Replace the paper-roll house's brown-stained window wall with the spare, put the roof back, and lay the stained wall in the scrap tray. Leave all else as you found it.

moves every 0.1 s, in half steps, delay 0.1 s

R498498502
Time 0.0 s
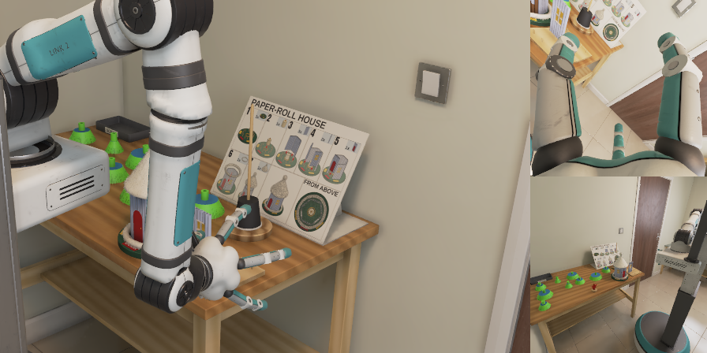C522 R496656534543529586583524450158t500410647i585472647m553573647r447573647l415472647e469536480

Ri502499499l498499499
Ri510497495l490497495
R500500500i519494489l481494489
Ri518494489l482494489
Ri516495489l484495489
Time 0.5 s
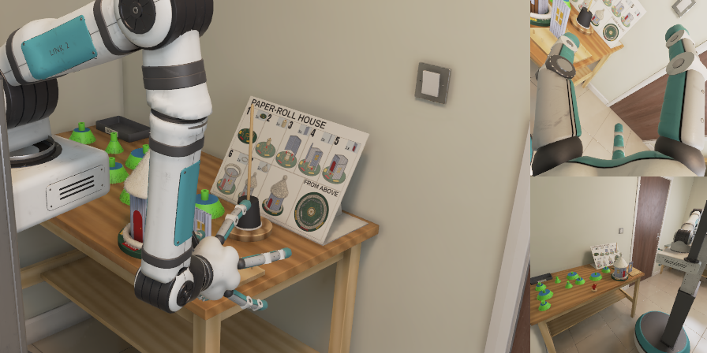C522 R496656534543529586583524450158t500410647i603467637m553573647r447573647l397467637e469536480

Ri512496490l488496490
Ri507498494l493498494
Ri505499496l495499496
hold
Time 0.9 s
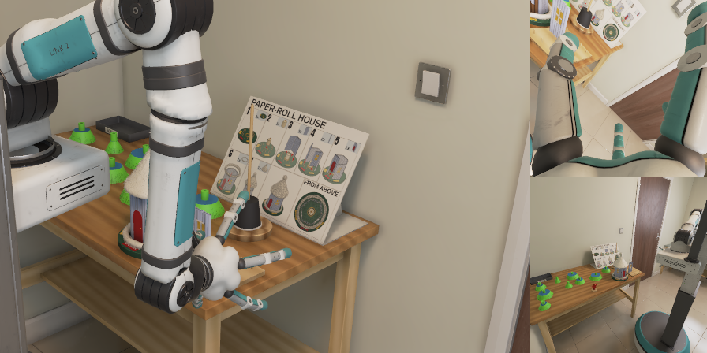C522 R496656534543529586583524450158t500410647i611464630m553573647r447573647l389464630e469536480

R497486506t500504500m498497500r502497500
R497468512498498504500t500507500m496494500r504494500
R494462537492490515500t500510500m494492500r506492500
R487468570483482528500t500510500m494491500r506491500
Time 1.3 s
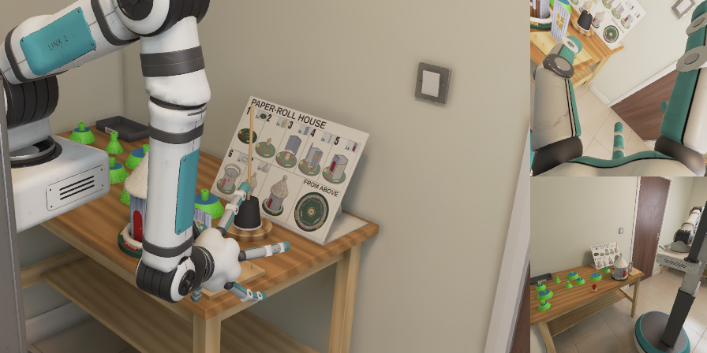C522 R495651539536536586584529453146t500419647i613464629m548566647r452566647l387464629e467529486

R480486595476478535500t500509500m494491500r506491500
R473506603470478539500t500507500m494491500r506491500
R466518600464480536500t500505500m493491500r507491500
R464522594461484530500t500505500m493491500r507491500
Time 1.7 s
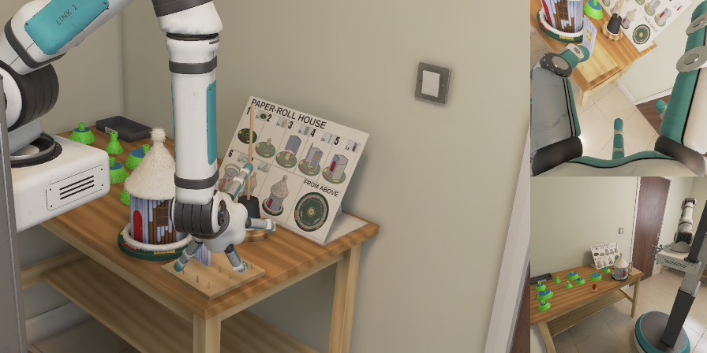C522 R489652559512560579581540458125t500427647i613464629m541556647r459556647l387464629e464515512

R463522588460488524500t500506500m493491500r507491500
R463518582458492517500t500507500m493491500r507491500
R464512580459496510500t500508500m493491500r507491500
R464504578462498502500t500509500m494491500r506491500
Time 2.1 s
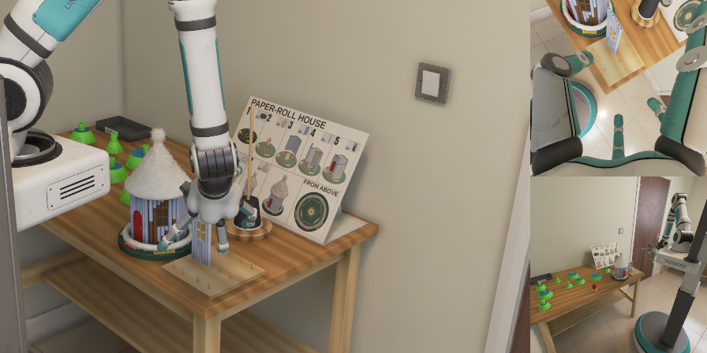C522 R481658577497582556578537450102t500435647i613464629m533546647r467546647l387464629e456508535

R464496576465502496500t500509500m497496500r503496500
R462488576469504491500t500509500m498496500r503496500
R462482574474506487500t500508500
R466478562484506486500t500505500
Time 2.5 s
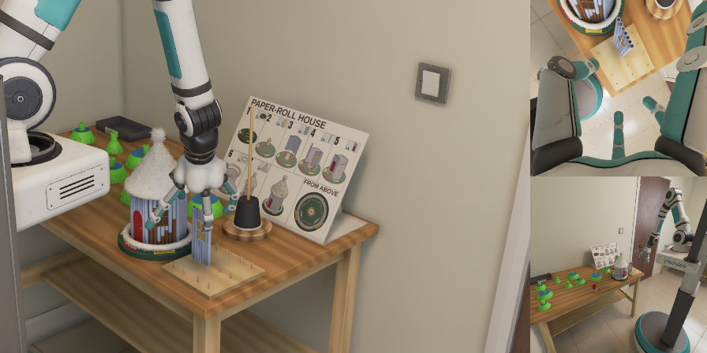C522 R473656594504594535579518441086t500446647i613464629m530540647r471540647l387464629e441502550

R471478549491506487500t500505500
R474480543493506487500t500503499i499500501m498497499r502497499l501500501
R468472554494506483500i500499500m499500500r500500499l500499500
R454456573497508476500t500501500
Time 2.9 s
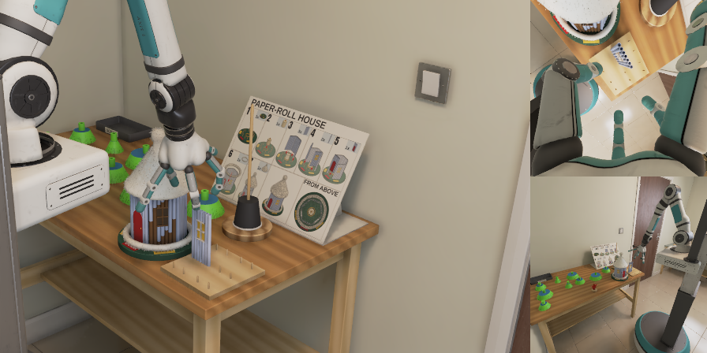C522 R466651605517595528577505436080t500451646i613464629m528538647r472538646l387464629e429500554

R442446581503510475500
R437446573510510477500
R437446565514510478500
R432440562518510480500
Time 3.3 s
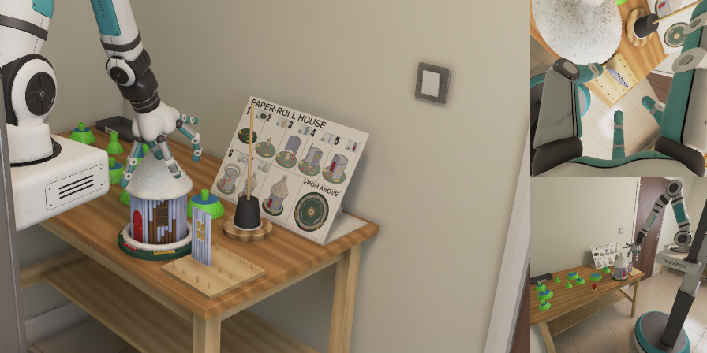C522 R453640622537588530571494430081t500451647i613463629m528540647r471539646l387463629e414496555

R426438558520508482500
R427442550521506486500
R434448539521504490500
R452462525515504492500
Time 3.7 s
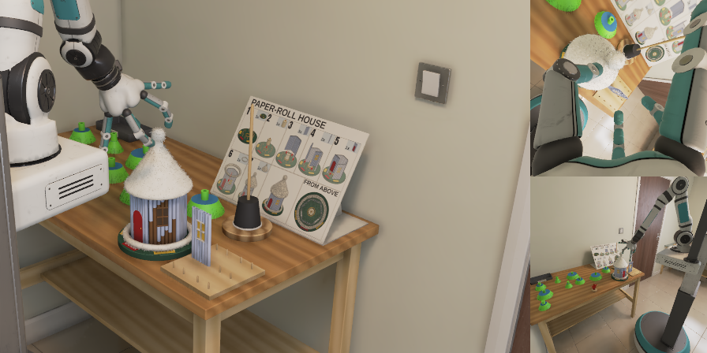C522 R437627634548577541567498426081t500451647i613463629m528540647r471539646l387463629e405494551

R471476513510502495500
R488490505506500499500
hold
R502500496500500500500
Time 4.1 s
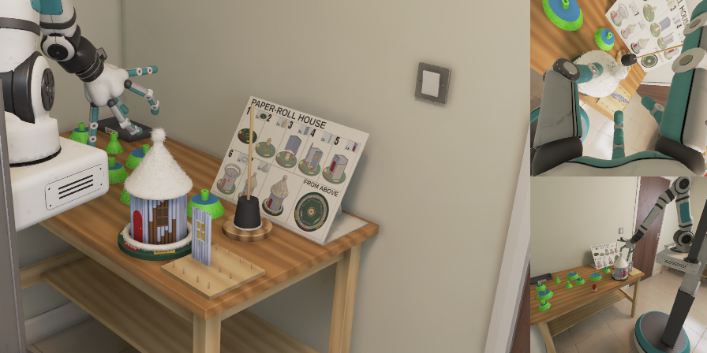C522 R434624636550574544566500425081t500451647i613463629m528540647r471539646l387463629e403494550

hold
R500498498
hold
R504502500t500503500m498497500r501499501
R513512507t500506500m496495500r503496501
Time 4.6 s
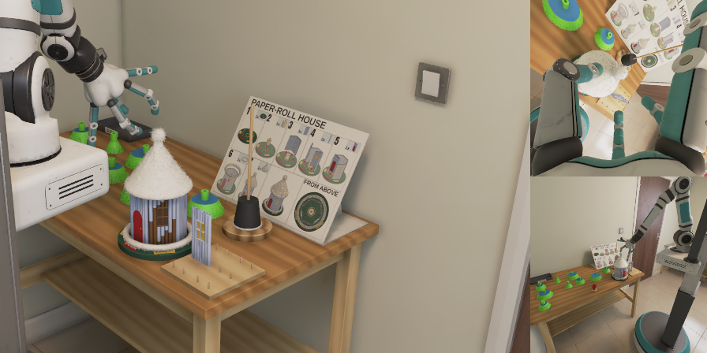C522 R434624637550574544566500425081t500451647i613463629m528539647r471539646l387463629e403494550

R522524514t500509500m494492500r505493501
R531534523t500511500m494491500r506491500
R535540526t500511500m493490500r507490500
R535540524t500511500m494491500r507490500
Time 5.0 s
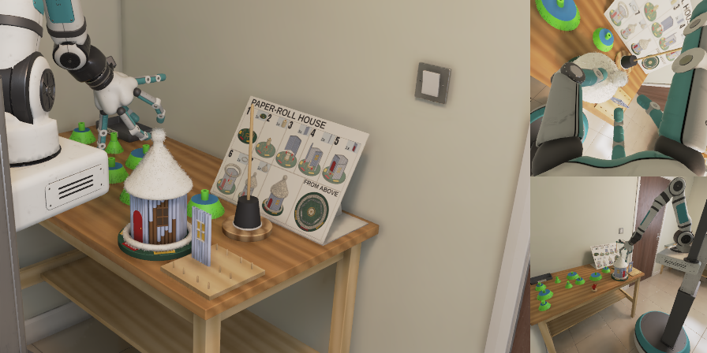C522 R441633642550575544566499425055t500465647i613463629m521528647r478530647l387463629e406498560

R530536521t500506500m496495500r504495500
R522528516t500504500m497496500r504495500
R513520509t500504499i499501501m497496499r502497499l501501501
R506508503t500501500i500501500m499499500r501498500l500501500
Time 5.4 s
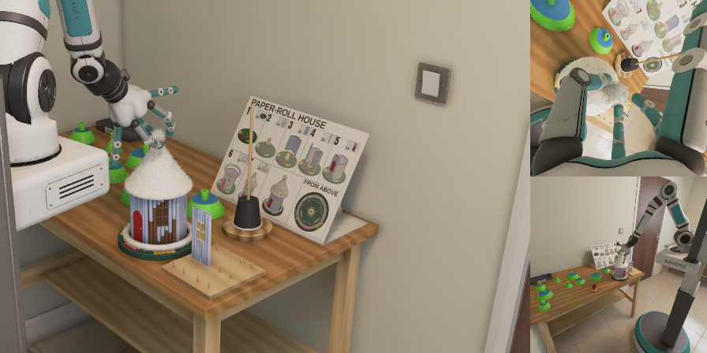C522 R445639646550575544566500425043t500471647i613463629m517524647r482524647l387463629e408503569

hold
R502498496i501500499l499500499
hold
hold
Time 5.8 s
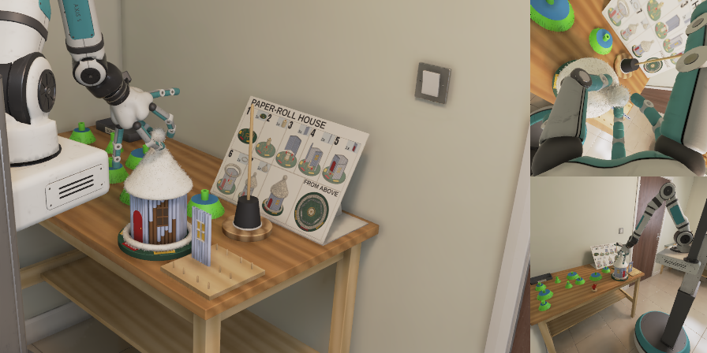C522 R445639646550574544566500425042t500471647i613464629m517523647r482524647l387464629e409503569

hold
hold
R500496496
hold
R502496496
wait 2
Rt500501500m499499500r501499500
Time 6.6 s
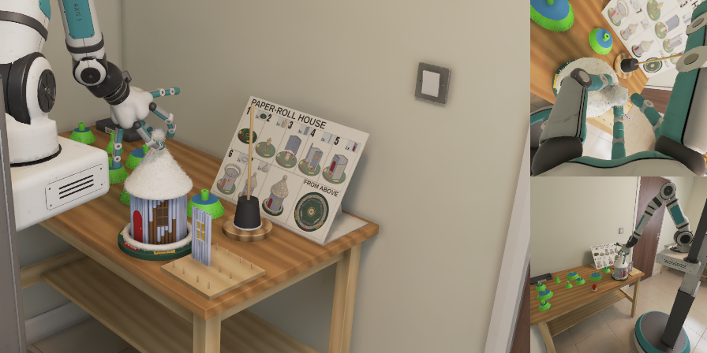C522 R445639646550574544566500425042t500471647i613464629m517523647r483524647l387464629e409503569

Rt500505500m497496500r503496500
Rm497495500r504495500
Rt500506500m497495500r504495500
Rt500506500m497495500r504495500
Rt500502499m498498499r502498499
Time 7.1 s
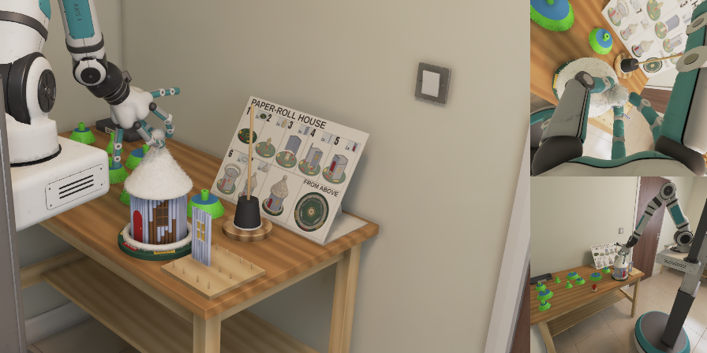C522 R445639646550574544566500425029t500477647i613464629m513518647r486519647l387464629e409503569

Rt500505497i497501503m497496497r503495497l503501503
Rt500508496i494502505m495494496r505493496l506502505
Rt500509496r505493496
Ri494502505l506502505
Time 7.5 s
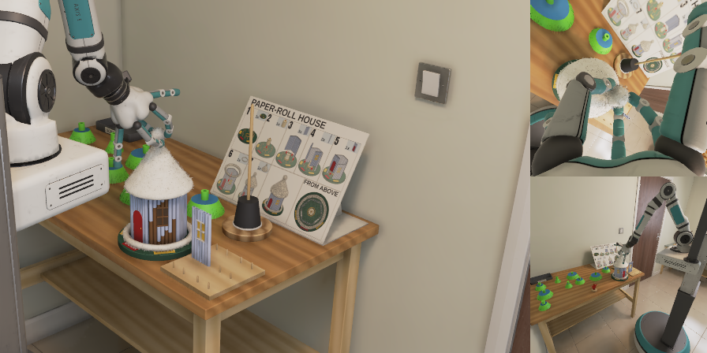C522 R445639646550574544566500425026t500479646i608465634m512517646r487517646l392465634e409503569

Ri494502505l506502505
Ri494502505l506502505
Ri494502504l506502504
Ri493502504l507502504
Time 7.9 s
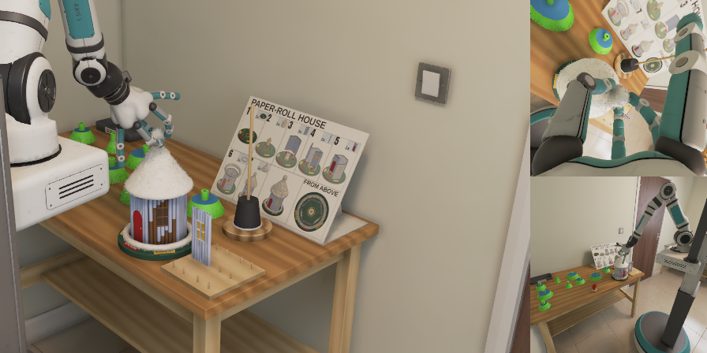C522 R445639646550574544566500425026t500479646i602467638m512517646r487517646l398467638e409503569

R500488496i493502504l507502504
R500474496i493502504l507502504
R500460496i493502504l507502504
R502450496i494502503l507502503
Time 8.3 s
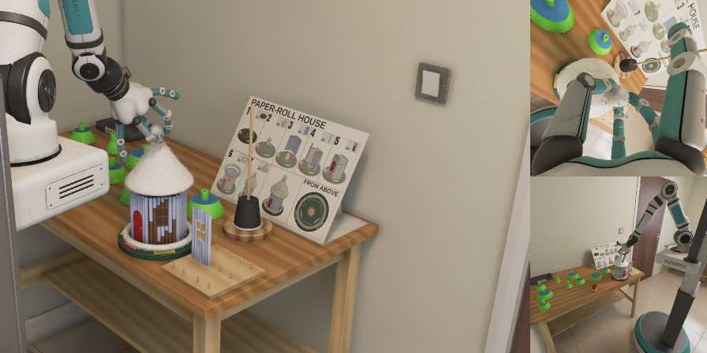C522 R445634646550574544566500425026t500479646i594470643m512517646r487517646l406470643e408500564

R502454498
R500466498
R500480498
hold
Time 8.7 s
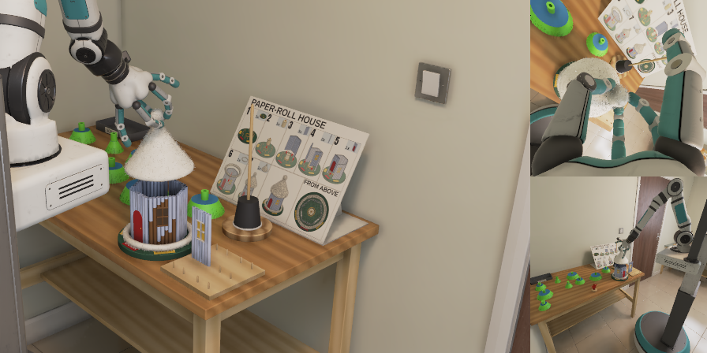C522 R445626646550574544566500425026t500479646i590471645m512517646r487517646l411471645e407497558

hold
hold
hold
R483498506500496500500
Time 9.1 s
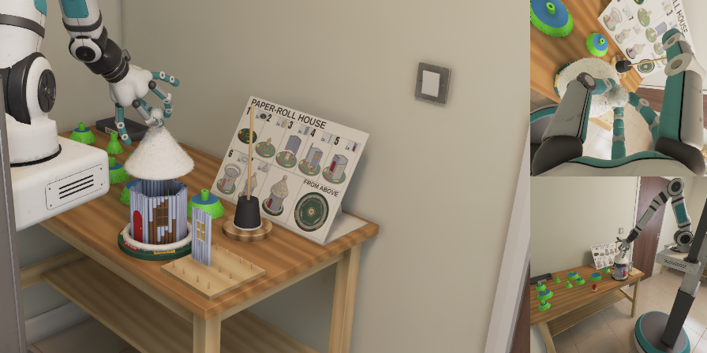C522 R445626646550574544566500425026t500479646i590471645m512516646r487517646l411471645e407497558

R460498518500492500500i499500501m497495498r504493496
R435500535500490500500
R417502549502488500500
R408504560502484502500
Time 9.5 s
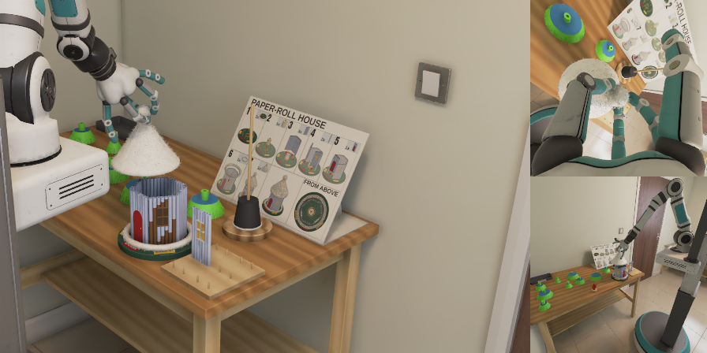C522 R429627655546574548572500431025t500479646i589471645m512516646r487517646l411471645e403499562

R406504564500484502500
R410512566500484500500
R414522565502484500500
R426536560502486502500
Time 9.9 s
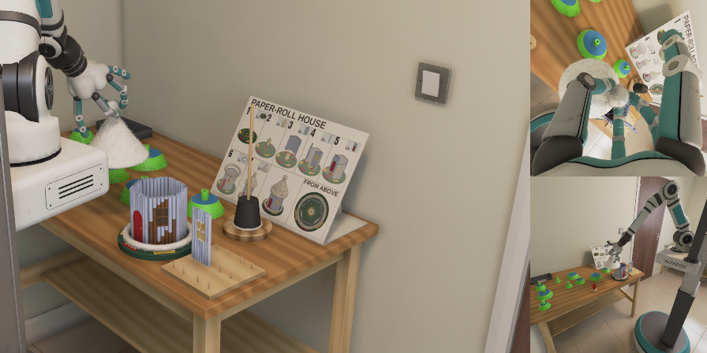C522 R411630669541574553579500439025t500479646i589471645m512516646r487517646l411471645e396505572

R437552553500490502500
R454568541500492500500
R467578530502492500500
R482584516
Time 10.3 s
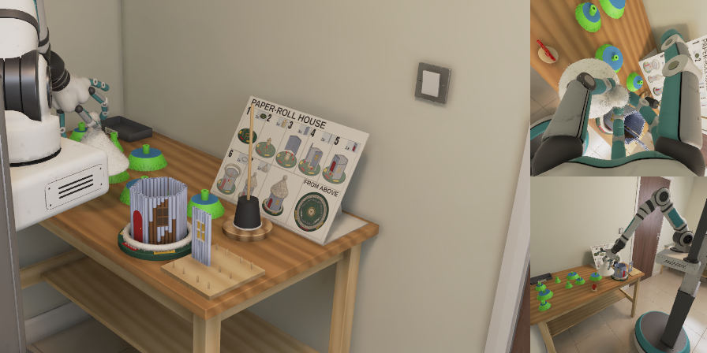C522 R399645679538574555583500444025t500479646i589471645m512516646r487517646l411471645e390517585

R492586503
R498586498
R500580498
R502560496
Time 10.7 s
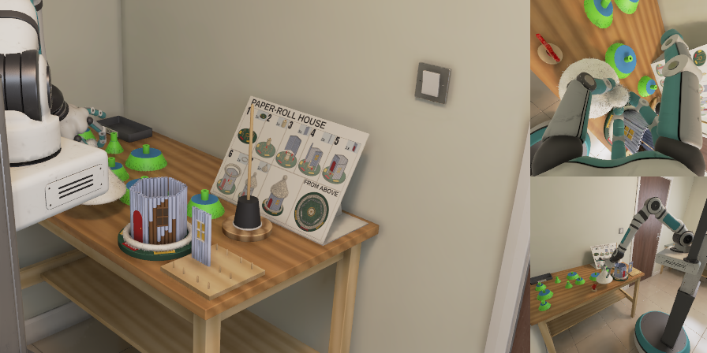C522 R398666680537574556583500445025t500479646i589471645m512516646r487517646l411471645e387530595

R502536496
R502524496
R502522496
R502514498
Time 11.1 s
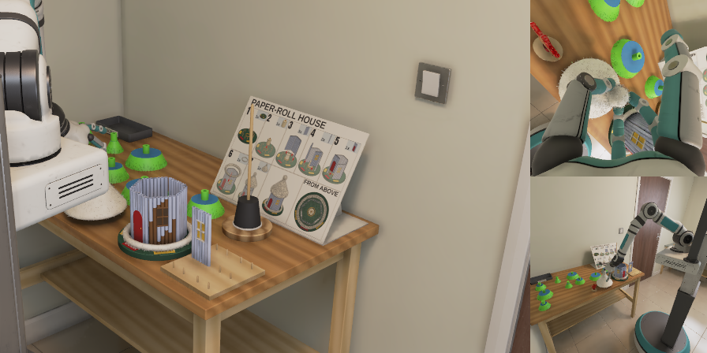C522 R398672680537574556583500445025t500479646i589471645m512516646r487517646l411471645e386535598

R500504498
hold
hold
hold
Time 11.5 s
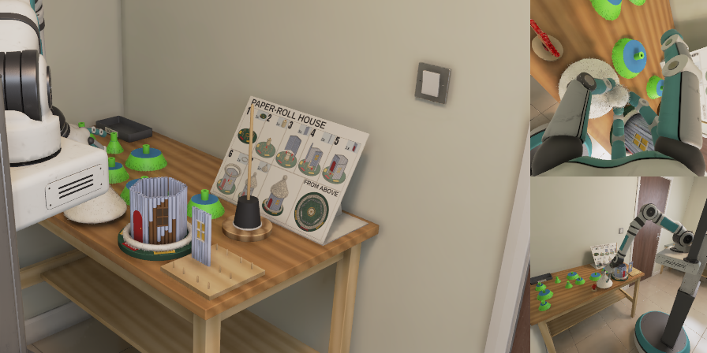C522 R398673680537574556583500445025t500479646i589471645m512516646r487517646l411471645e386536599

Rt500506497m498497498r502495498
Rt500502499m499499499r501498499
Rt500499500m500501500r500501500
hold
Rt500499500m501501500r500501500
Rt500499500r499501500
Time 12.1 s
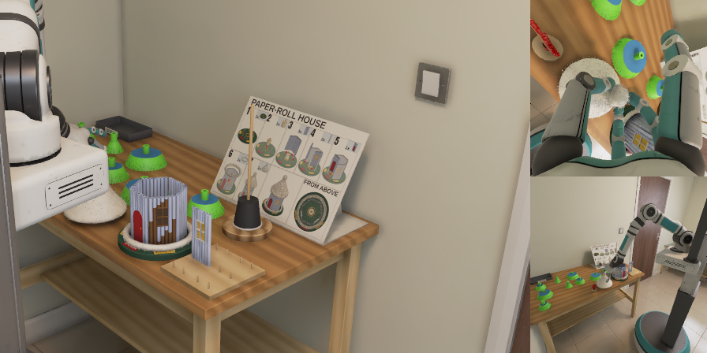C522 R398673680537574556583500445029t500477646i589471645m513518646r486519647l411471645e386536599

Rt500497500i503499499m503503500r498502500l497499499
Rt500494500i510497495m505506500r496505500l490497495
Ri516495490m504506500l487496493
Rt500496500i514495490l487496492
Rr499502500l488496491
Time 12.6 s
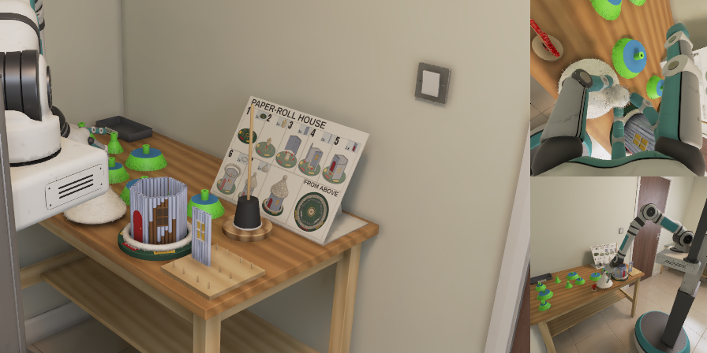C522 R398673680537574556583500445041t500471647i602467638m517523646r483523647l400468639e386536599

Ri509497493l490496492
Ri507498494l492497494
hold
Ri503499497l497499498
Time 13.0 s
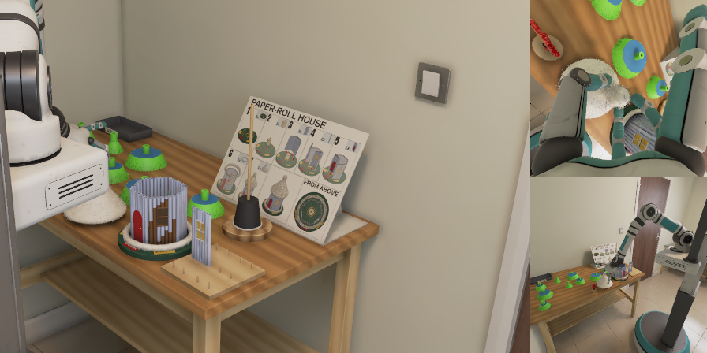C522 R398673680537574556583500445043t500470646i610464631m517524646r483524647l389464631e386536599

Rl499500499
hold
R500496496t500502500m499499500r501499500
R495484487t500502499r501498499
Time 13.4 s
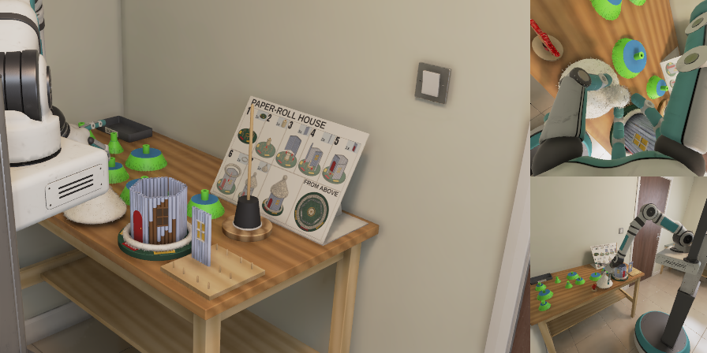C522 R398673680537574556583500445043t500470646i612463629m517524646r483524647l389464631e386536598

R491472475t500505498i497501503m497496498r503496498l500500499
R499462456500506500500t500501500i501500500m501500500r500499500l498499498
R513460436500514500500t500502499i499500501m499498499r501498499
R532470426500522500500t500504499i496501503m498497499r502497499l500500499
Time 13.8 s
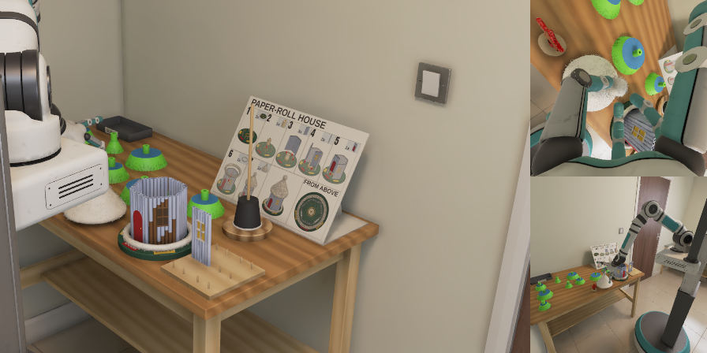C522 R398667673539574555582500442037t500473646i612463630m516522645r484522646l391464633e385528593

R552482420498528500500t500499501i500500499m500501501r500501501l497499497
R564488421498530500500t500499501m500501501r500501501
R570492422500532500500t500496502i504499496m501502502r498503502l497499498
R576494423500534500500m501501501l496499496
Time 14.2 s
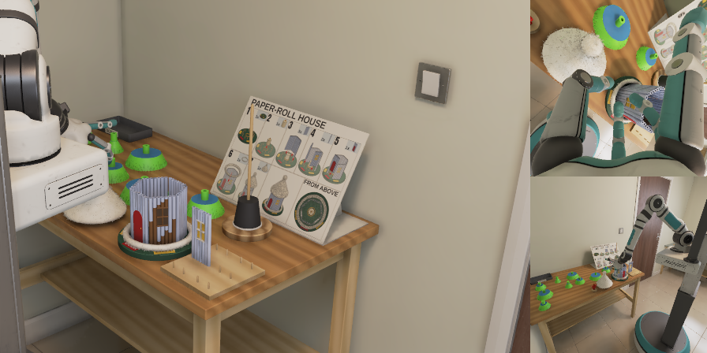C522 R410663656549575545568500427037t500474646i608465634m516522646r485521646l391464632e389521589

R577496425500534500500
R577496429500534498500
R575498432498534498500
R570500440498532500500
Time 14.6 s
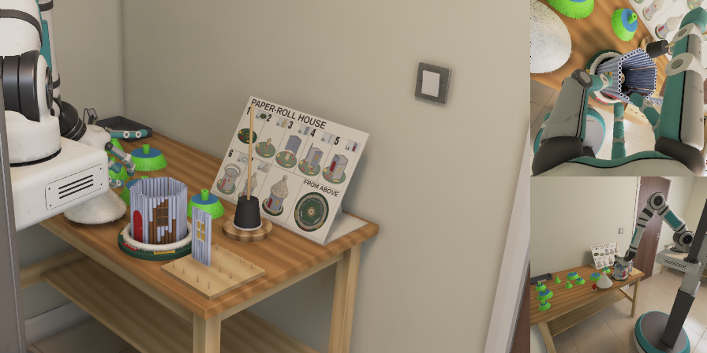C522 R427662640559575531547500412040t500472647i607465634m516522647r483523647l388463629e396519588

R563502449500528500500
R548506461500520498500
R530508477500512498500
R513506489500506500500
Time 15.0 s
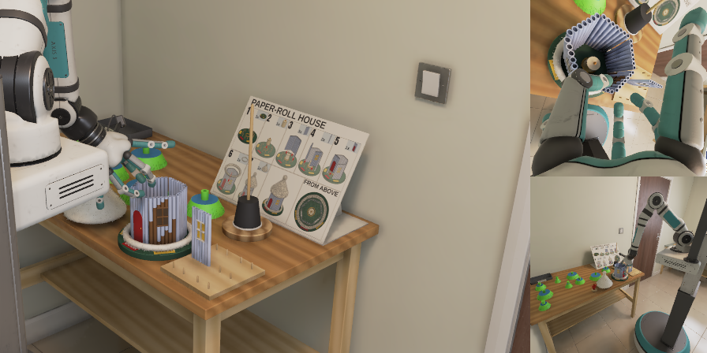C522 R439664630564575520530500405040t500472647i607465634m516522647r483523647l387463629e401519589

R504502496500502500500
hold
hold
R508510499t500504500i506498495m498497500r503496500
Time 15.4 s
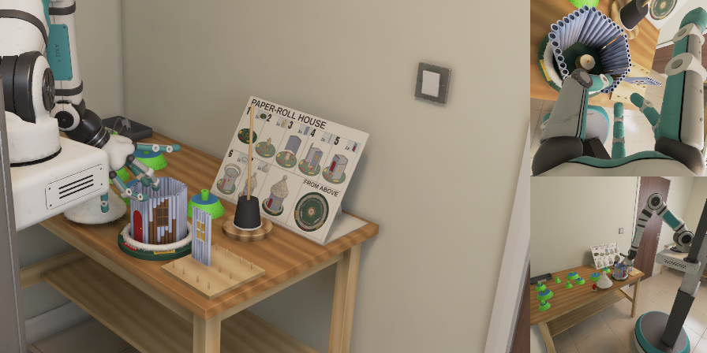C522 R440664629564575519528500404040t500472647i607465634m516522647r483523647l387463629e401520589

R516524500t500508500m496494500r505494500
R521532504500502500500t500511500m494491500r506491500
R523534504t500506500m496495500r504495500
R520530502t500505499m496495499r503495499
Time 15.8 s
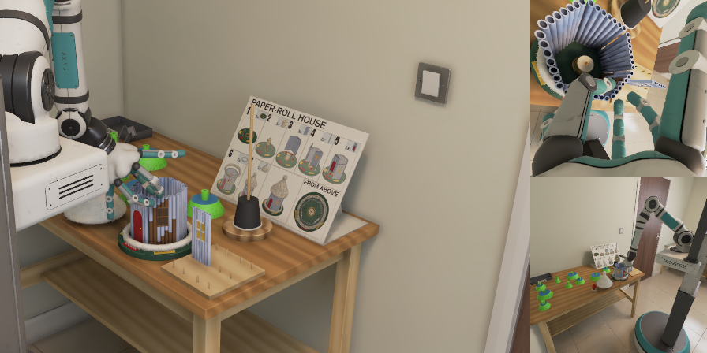C522 R445671631564575518527499404022t500481647i611464631m512516647r489516647l387463629e404526594

R514524501t500504498i501500499m497497498r503496498l501500501
R508512499t500502500i502499498m499498500r501498500l500500501
Rt500502499i501500499m499498499r502498499
Rt500499501i502499498m500500501r500500501
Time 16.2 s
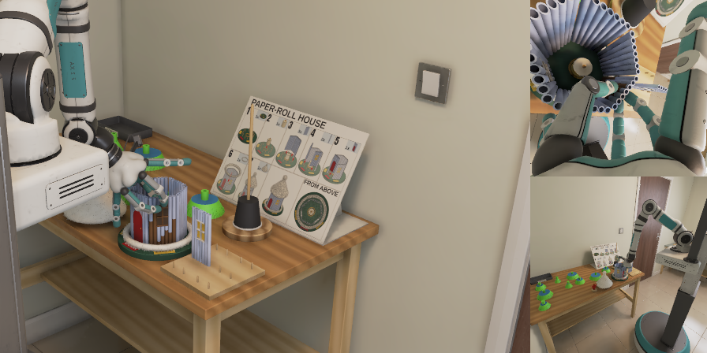C522 R447675631564575518527500404016t500484646i612464630m510513646r491513647l387463629e406529596

hold
Rt500500501m499499500r501499500l499500499
Rt500504500m497496500r503496500
Rt500505500r503495500
Rt500505500m497496500r503495500
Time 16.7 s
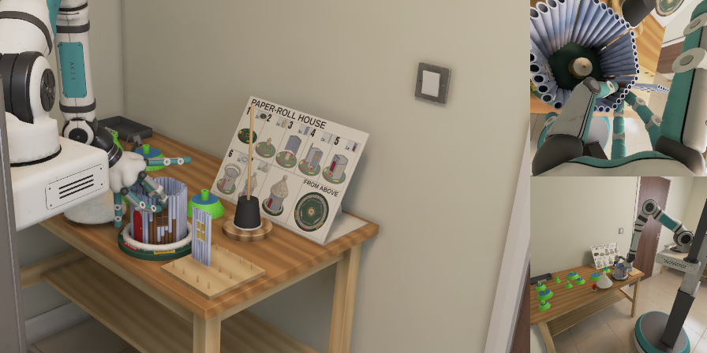C522 R446675631564575518527500404010t500487647i613463629m508511647r492511647l389464631e406529596

Rm497495500r504495500
Rt500502499m499498499r502498499
Rt500506496i499501501m497496496r503495496l499500499
Rt500510494i496502504m495494494r505493494l502501502
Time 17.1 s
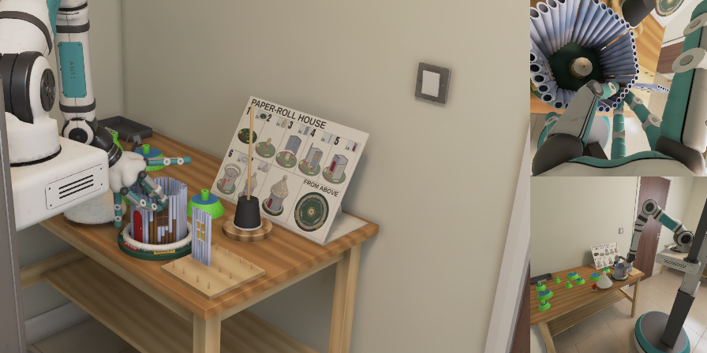C522 R446675631564575518527500404008t500487647i613463629m507509647r493509648l389464631e406529596

Rt500511493i493502506m494493494r506492493l505502504
Rt500510494r506492494l507502505
Ri494502505m495493496l507502505
Ri494502505l506502504
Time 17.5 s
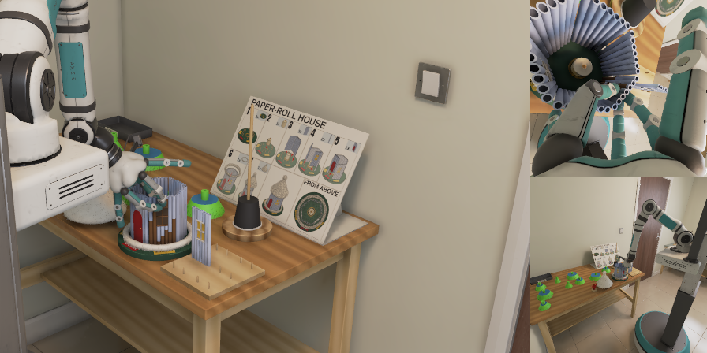C522 R446675631564575518527500404006t500489646i606465635m507509646r494509647l396467637e406529596

Ri494502505l506502504
Ri494502504l507502504
R500490498i497501502l507502504
R500480498l507502504
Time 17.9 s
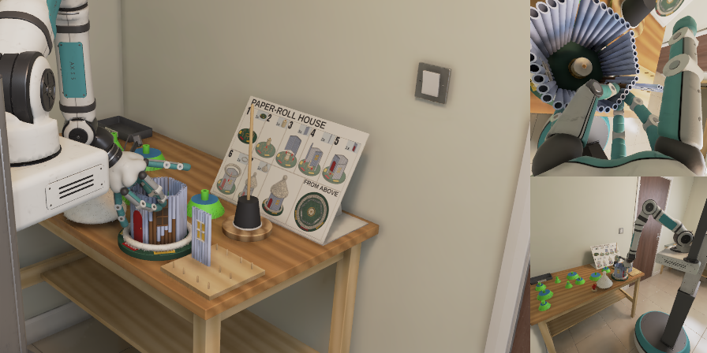C522 R446674631564575518527500404006t500489646i599468640m507509647r494509647l404469641e406528596

R502470498i497501502l507502504
R502462498
R500458496
R500458496
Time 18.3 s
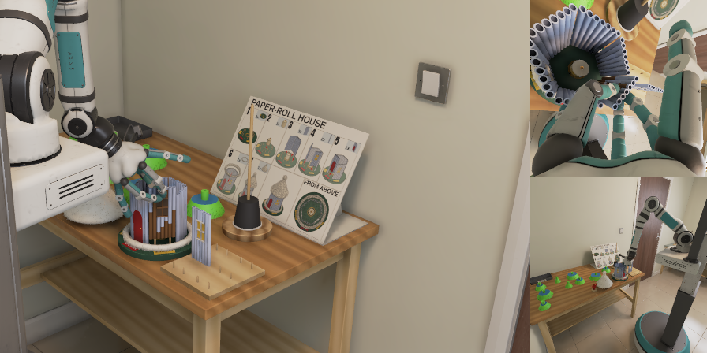C522 R446667631564575518527500404006t500489646i597468642m507509647r494509647l410471645e406522591

R502464496
R503472490
R506482481
R508490477
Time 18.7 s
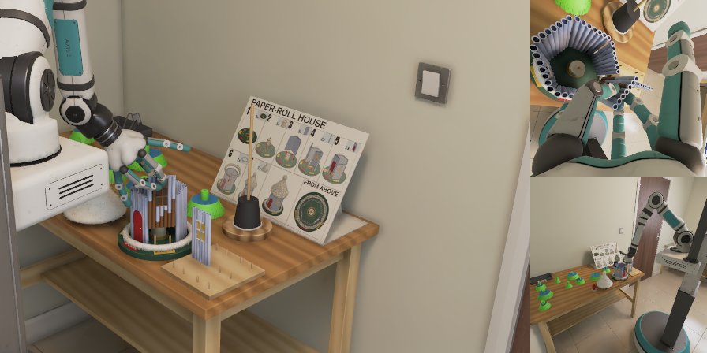C522 R447660629564575518527500404006t500489646i596469642m507509647r494509647l410471645e406517586

R506494479
R504496485
hold
hold
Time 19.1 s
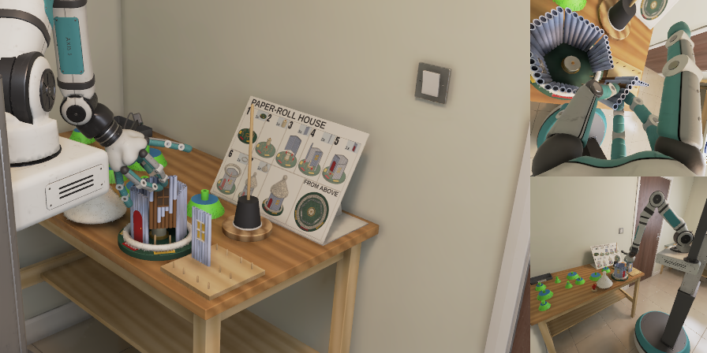C522 R448660626564575518527500404006t500489646i596469642m507509647r494509647l410471645e407516585

hold
R506478495500500498500
R512454497502496496500
R530434497503490492500
R548424497502484486500
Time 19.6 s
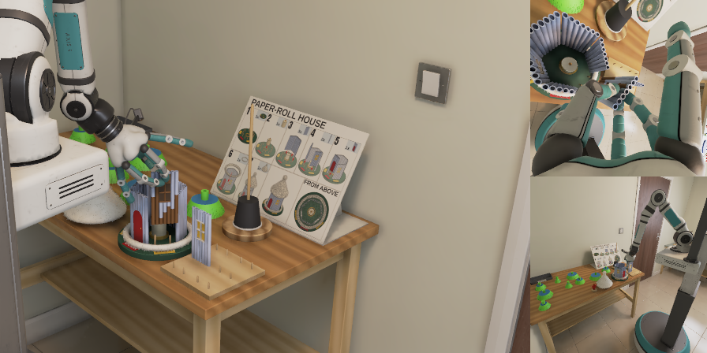C522 R450653626565573520530500405006t500489646i596469642m507509647r494509647l410471645e408510579

R561420502504478479500
R569420507506472477500
R570420515507464475500
R564422519509458473500
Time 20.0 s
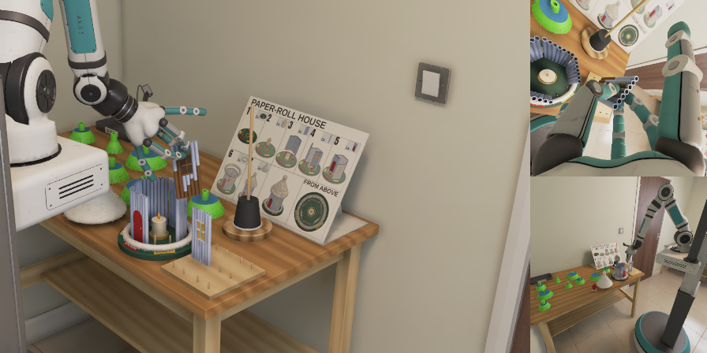C522 R464636628570562535547497412006t500489646i596469642m507509647r494509647l410471645e413502567

R549434523509454475500
R535442526510452479500m494493495r505492495
R519452526510452483500
R509460523508452485500
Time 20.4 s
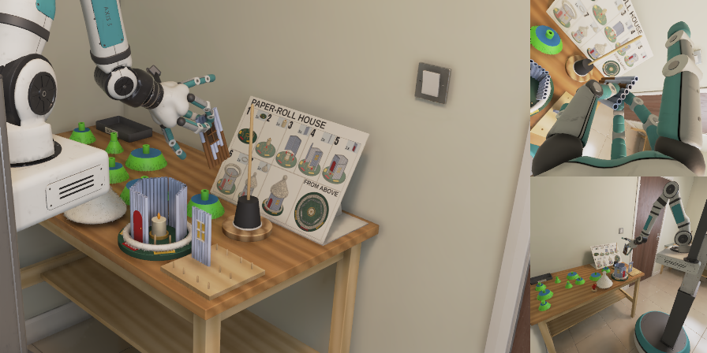C522 R474621635562547563574492433006t500489646i596469642m507509647r494509647l410471645e420498558

R500468520509452487500
R492476515507452491500
R487482509503450494500
R482490500501450494500
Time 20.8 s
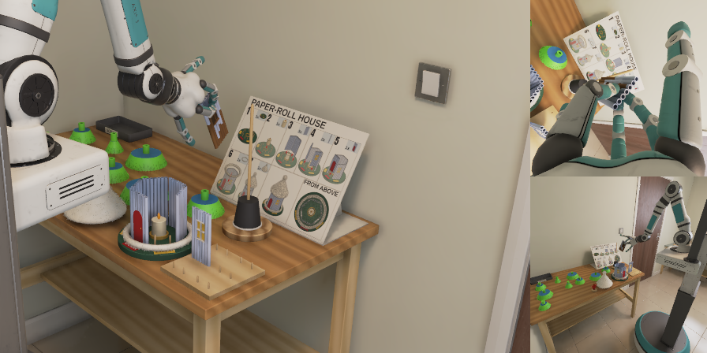C522 R472615640539539583592488462006t500489646i596469642m506509646r493509647l410471645e425498553

R481496492500450496500
R482506484496450496500
R485518469492450497500
R486528459490450499500
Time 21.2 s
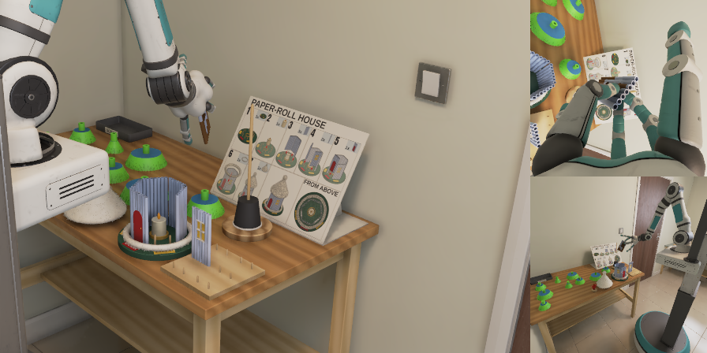C522 R467616637503541591599484504006t500489646i596469642m506509646r493509647l410471645e433499550

R494540444486450498500
R503552429482450498500
R510558421480456498500
R517562418477462496500
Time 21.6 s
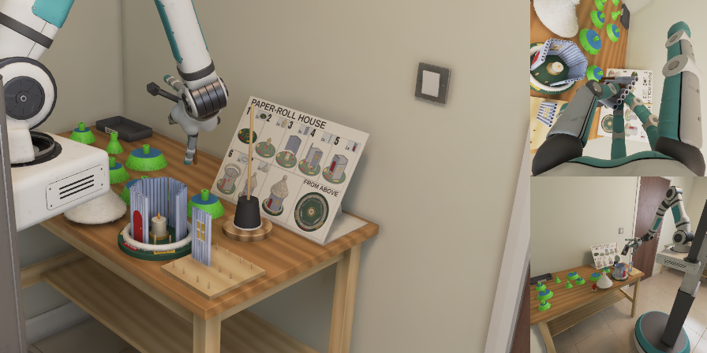C522 R466626625475550583592485536006t500489646i596469642m506509646r493509647l410471645e445504548

R522564421477468496500
R524564425477472496500
R527564429479476496500
R527564433481480496500
